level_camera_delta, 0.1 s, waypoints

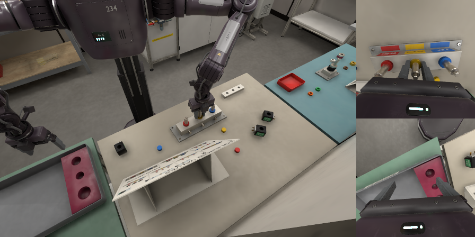R -530 618 302, 0 100 0, 98 0 18, 110. L 94 701 524, 0 100 0, 93 0 36, 30. Base. Camera 1620, -2 81 58, 100 2 0

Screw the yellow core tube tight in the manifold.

R500500501500500500500 L500500500500535500470 B500500500
